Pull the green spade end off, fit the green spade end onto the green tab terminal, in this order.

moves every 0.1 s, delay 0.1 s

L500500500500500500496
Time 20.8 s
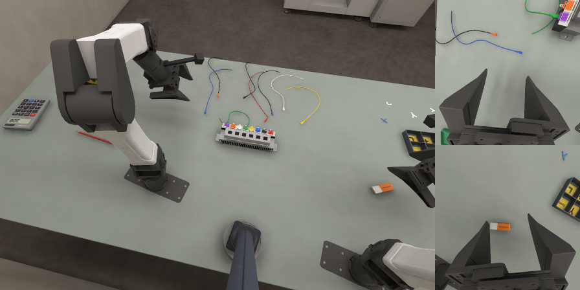C559 R623632317492590543591490539075 L475633382533592523487529405075

L502500499502503501500
L504499498504507503492
L507498496507513506500
L511498494510519509490
L515496493513523511500
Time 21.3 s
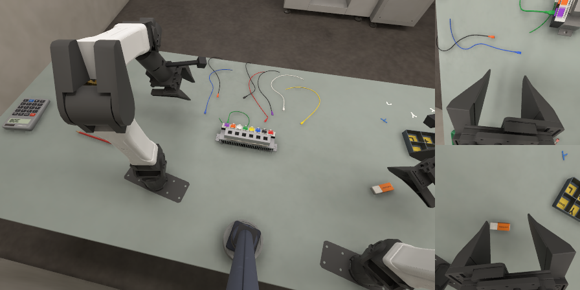C559 R623632317492590543591490539075 L477633381530592524470533411053

L518495492514525512491
L520496490514527513500
L521497489514527514490
L522497489514527514500
L522498488513527515491
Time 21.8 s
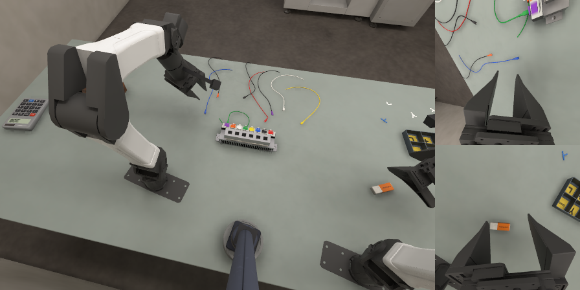C559 R623632317492590543591490539075 L487632375523592532428538442034

L522500488512527515500
L524500489512527515494
L526501490512527515500
L527505490512527516500
L524510491510525516500
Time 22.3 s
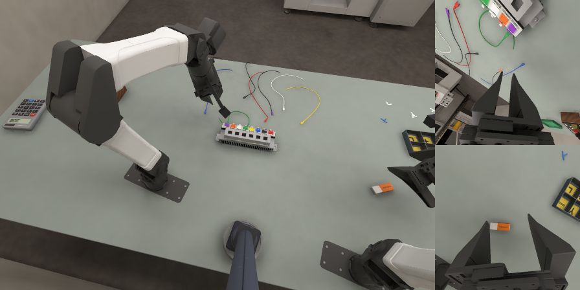C559 R623632317492590543591490539075 L499635369515591540403522487019

L521512492508522515500
L518512494507519512500
L514512496506515510500
L510512498504511507500
L505513499502507505500
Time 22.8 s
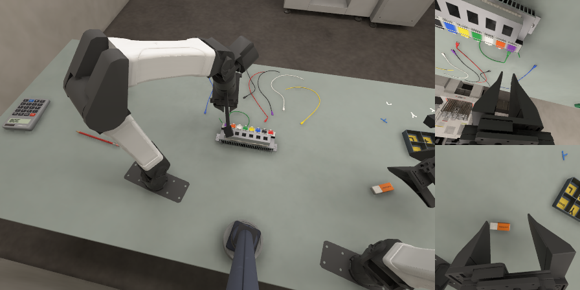C559 R623632317492590543591490539075 L507640365511589545402503518019

L502511499501504504500
hold
hold
hold
L499511498500503502500
L500518496499504502500
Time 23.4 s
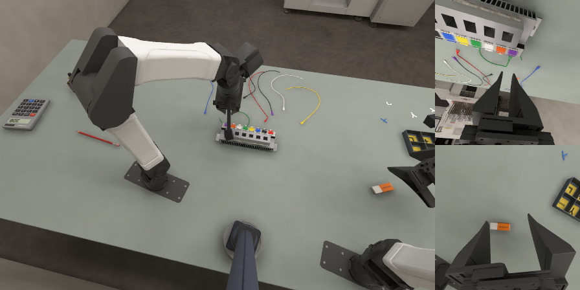C559 R623632317492590543591490539075 L507642365510589545402501520019

L499521495499504502500
L500520496
L500518497500503501500
L500516498
L499512498
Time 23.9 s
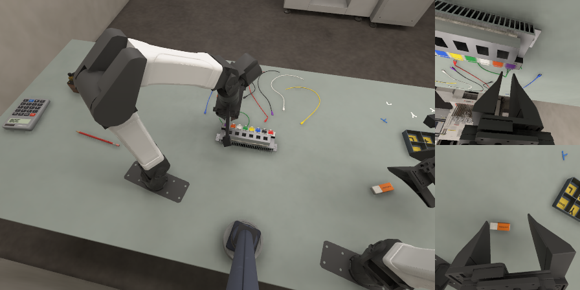C559 R623632317492590543591490539075 L507650364511589545403500525019

L499509498
hold
hold
hold
L499502499500500501481
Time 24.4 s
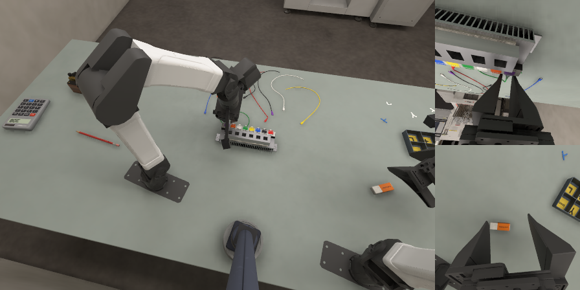C559 R623632317492590543591490539075 L507652364511589545403500525019

L499501500500500500500
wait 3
L516473538518494490500
L530444575535487480500
L537412605551479471500
L539391622560474466500
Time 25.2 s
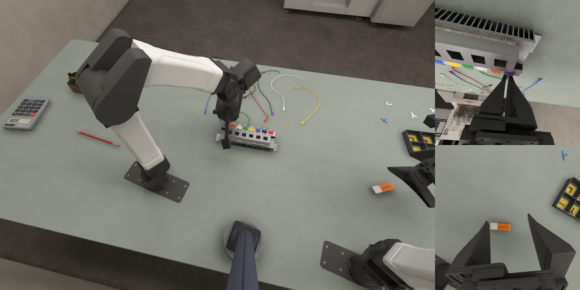C559 R623632316492590543591490539075 L507651367511586549403500523006

L531419590544482474500
L506483501502502495500
L485533455480510512500
L482538459481508513500
L489522477490504508500
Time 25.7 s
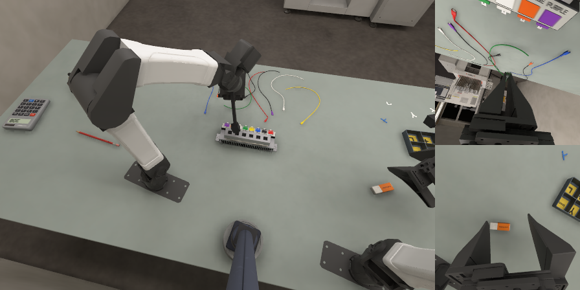C559 R623632317492590543591490539075 L511642376517576562402507518006

hold
hold
hold
hold
L505507495496501502500
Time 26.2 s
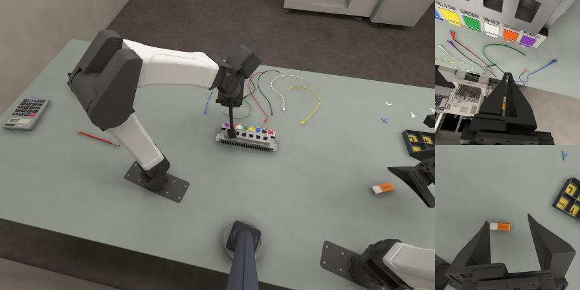C559 R623632317492590543591490539075 L511644374516578560402506519006

L512508493494502503500
L520510491492502504500
L524510490491502504500
L526511488489502504500
L524512485489503504500
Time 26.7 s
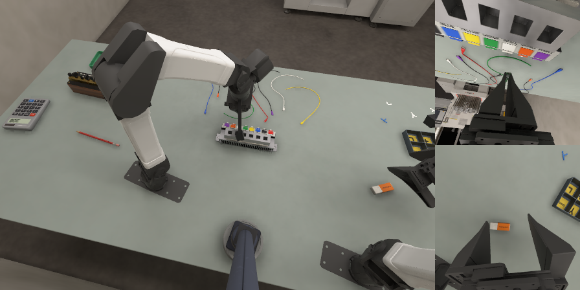C559 R623632317492590543591490539075 L519649370512586549402502521006

L517510484491502504500
L509507485493502503500
L502503489496501502500
L499500492499500501500
L499500494
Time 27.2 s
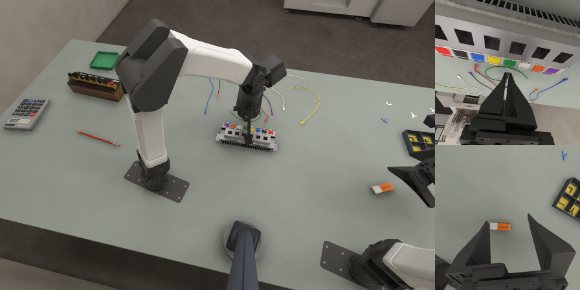C559 R623632317492590543591490539075 L522651365510591541403499524006

hold
hold
hold
L501499496500500499500
L502499495500500498500
L502498495501500498500
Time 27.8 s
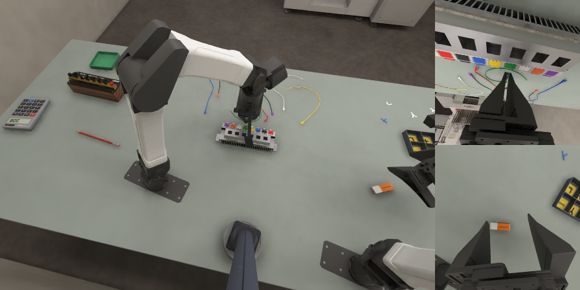C559 R623632317492590543591490539075 L523652363510591541403500524006

L501498497
L500498497
L499499497500499500500
L499498497
L499498497
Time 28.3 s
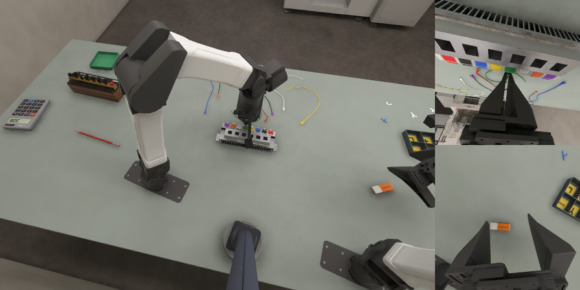C559 R623632317492590543591490539075 L523652362510591541403500524006

hold
hold
L489506478493503505500
L479512457484505510500
L461516430473507516500
L442517402460508523500
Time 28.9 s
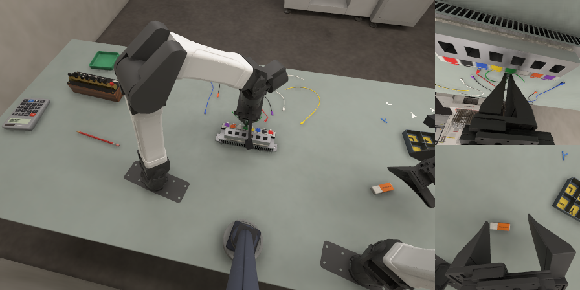C559 R623632317492590543591490539075 L522652360510592539403500524006

L423513376447510532500
L408508354437511538500
L405506352436510540500
L411505362440509537500
L436509401458508527500
L465510446478506515500
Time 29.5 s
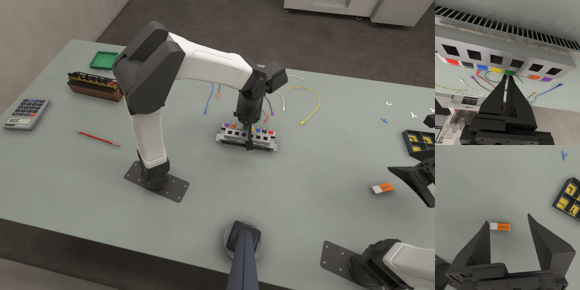C559 R623632317492590543591490539075 L522652358509592537403500524006

L487501487494502505500
L504489520507497496500
L508486526509497494500
L508486523508497494500
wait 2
L505492511504499497500
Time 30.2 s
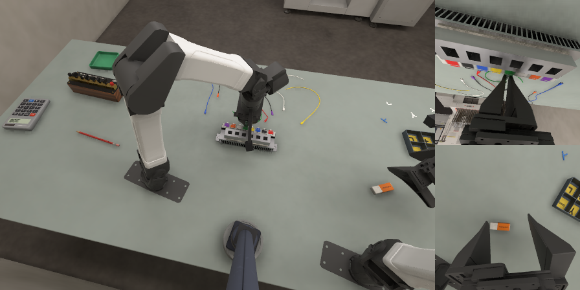C559 R623632317492590543591490539075 L522652361509591541403499523006

L502497503501500499510
L501498501501500500509
hold
hold
L501497503
L501493505
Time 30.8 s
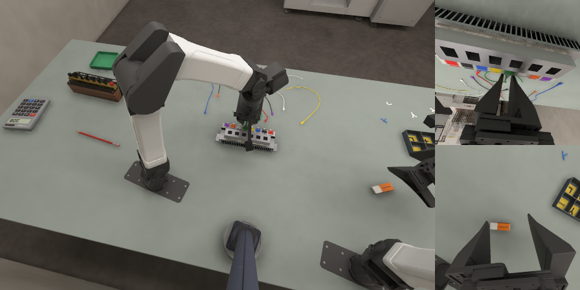C559 R623632317492590543591490539075 L522652361509591541403499523015

L502487506
L503476506501500499500
L502466504501500498530
L501458498
L501456493502500498540
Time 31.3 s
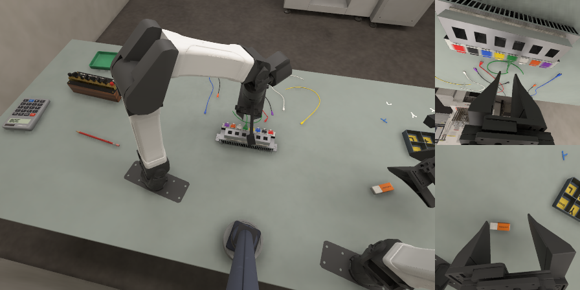C559 R623632317492590543591490539075 L523641361509590541403499523045

L500462491502500499530
L500471491501500499500
L500482494
hold
hold
